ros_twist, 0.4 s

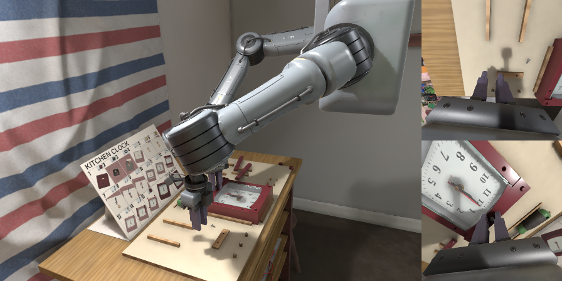R 458 0 79, 0 0 -100, 63 78 0, 17. L 388 273 115, 0 0 -100, -15 -99 0, 21. Base. Camera -9 960 697, 41 -83 -37, -90 -42 -6

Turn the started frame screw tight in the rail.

right_twist: {linear: {x: 0.000, y: 0.000, z: -0.001}, angular: {x: 0.00, y: 0.00, z: 0.00}}
right_gripper: {position: 0.000}
left_twist: {linear: {x: 0.000, y: 0.000, z: 0.000}, angular: {x: 0.00, y: 0.00, z: 0.00}}
left_gripper: {position: 0.021}
cmd_vel: {linear: {x: 0.000, y: 0.000}, angular: {z: 0.000}}
